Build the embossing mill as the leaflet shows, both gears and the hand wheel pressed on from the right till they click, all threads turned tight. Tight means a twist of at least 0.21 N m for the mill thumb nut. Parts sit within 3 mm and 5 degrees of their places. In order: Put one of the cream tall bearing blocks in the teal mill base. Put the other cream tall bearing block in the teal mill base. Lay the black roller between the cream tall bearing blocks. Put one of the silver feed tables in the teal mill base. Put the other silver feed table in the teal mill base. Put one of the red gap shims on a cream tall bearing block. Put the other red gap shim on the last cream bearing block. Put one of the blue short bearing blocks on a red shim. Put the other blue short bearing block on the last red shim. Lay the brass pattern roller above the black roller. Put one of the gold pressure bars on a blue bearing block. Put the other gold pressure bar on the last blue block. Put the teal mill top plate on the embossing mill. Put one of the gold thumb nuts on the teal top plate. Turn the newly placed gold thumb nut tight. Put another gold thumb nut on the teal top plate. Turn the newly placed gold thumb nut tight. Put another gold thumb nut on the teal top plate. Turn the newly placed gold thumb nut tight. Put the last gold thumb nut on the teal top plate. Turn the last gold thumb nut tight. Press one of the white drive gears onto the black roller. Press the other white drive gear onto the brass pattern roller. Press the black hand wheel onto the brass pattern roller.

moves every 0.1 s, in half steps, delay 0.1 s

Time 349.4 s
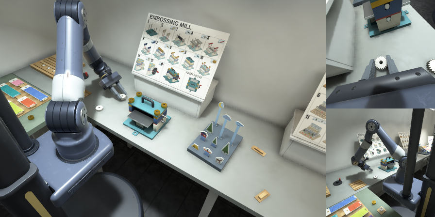C542 R456675462563566459446500416034e421566441

R536408467515500524500
R548406457518500528500
R556410447522500533500
R559420443523500536500
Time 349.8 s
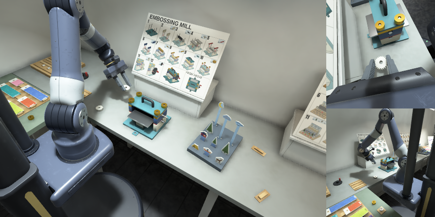C542 R465656455549581468446500416034e427549418

R566428438525500538500
R571440437526500540500
R574450432528500543500
R578460431528500543500
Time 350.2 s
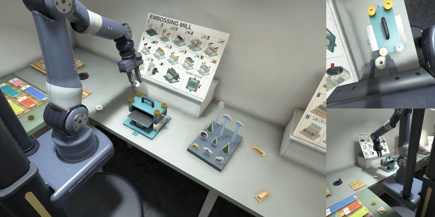C542 R480641442521597486446500416034e430540390

R581476427528500543500
R585490426528498543500
R585504426526498540500
R583518426526498540500
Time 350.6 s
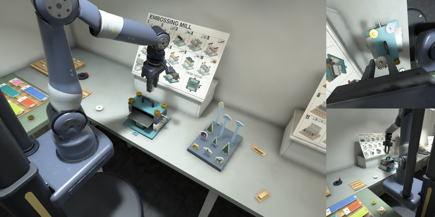C542 R498636426488599508446500416034e436540384

R579536429525500538500
R576550430523500536500
R571564435521498535500
R559574443518498530500
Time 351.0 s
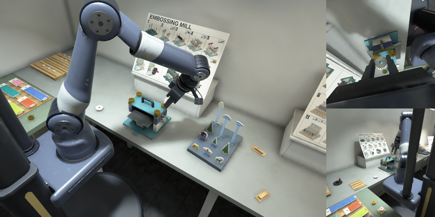C542 R515645410460588526446501416034e463548383

R539582459515500524500
R517582477511500517500
R487572501504500509500
R468560518502500502500
